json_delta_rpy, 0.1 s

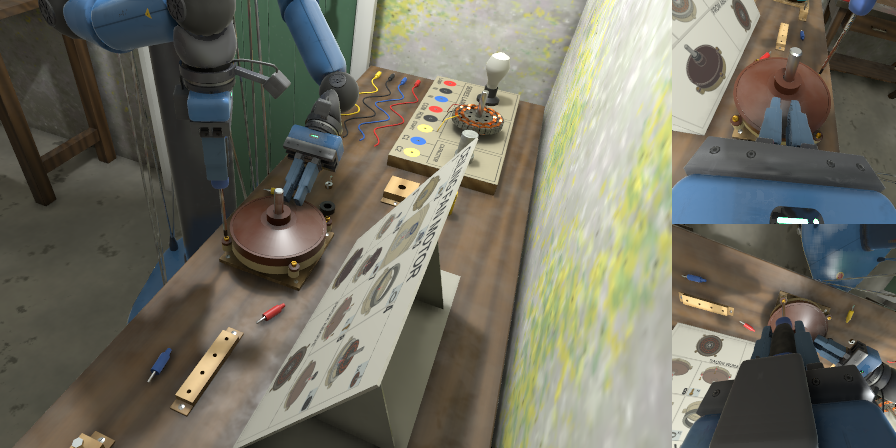R 405 -44 995, 0 0 -100, -96 28 0, 30. L 371 86 883, 62 -61 -49, -70 -72 0, 13. Base. Camera 997 -141 1395, -68 34 -65, 39 92 8

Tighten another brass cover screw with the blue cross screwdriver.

{"right": {"position": {"x": -0.4, "y": -0.8, "z": 0.1}, "rotation": {"roll": -0.2, "pitch": 0.0, "yaw": 12.7}, "grip": 0.00}}
